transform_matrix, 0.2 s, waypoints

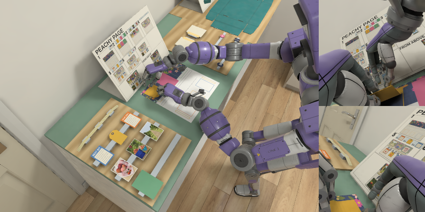R 751 -102 34, 31 33 -89, 86 30 41, 9, tips 15 30 124, 15 63 126, 6 44 75, -10 40 66. L 676 -63 32, 64 -31 -71, -69 17 -70, 0, tips 15 -40 124, 24 -51 126, 6 -55 125, -10 -41 61. Base. Camera 581 652 947, 8 -56 -82, -99 -15 0
right matrix: -0.400 0.864 0.305 0.751 0.895 0.297 0.332 -0.102 0.196 0.406 -0.893 0.034; gripper: 0.009; thumb: 0.015 0.030 0.124; index: 0.015 0.063 0.126; middle: 0.006 0.044 0.075; ring: -0.010 0.040 0.066
left matrix: -0.333 -0.695 0.638 0.676 -0.937 0.165 -0.309 -0.063 0.109 -0.700 -0.705 0.032; gripper: 0.000; thumb: 0.015 -0.040 0.124; index: 0.024 -0.051 0.126; middle: 0.006 -0.055 0.125; ring: -0.010 -0.041 0.061
base: 0.000 0.000 0.000

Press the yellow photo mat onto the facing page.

right matrix: -0.398 0.864 0.309 0.752 0.897 0.295 0.330 -0.101 0.194 0.408 -0.892 0.024; gripper: 0.010; thumb: 0.015 0.029 0.124; index: 0.015 0.064 0.126; middle: 0.006 0.043 0.075
left matrix: -0.333 -0.695 0.638 0.675 -0.937 0.165 -0.309 -0.062 0.109 -0.700 -0.706 0.026; thumb: 0.015 -0.045 0.123; index: 0.023 -0.047 0.124; middle: 0.006 -0.053 0.124
